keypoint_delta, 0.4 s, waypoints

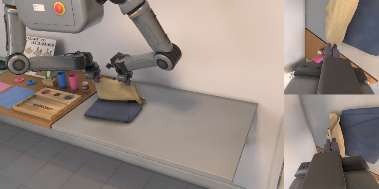R -113 713 1513, 15 85 51, -24 53 -81, 7. L -299 713 1568, 15 85 51, -24 53 -81, 7. Base. Camera 887, -2 46 89, 100 4 0

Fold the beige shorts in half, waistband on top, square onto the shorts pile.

R495519480502493508505491517 L495519480504491517502493508
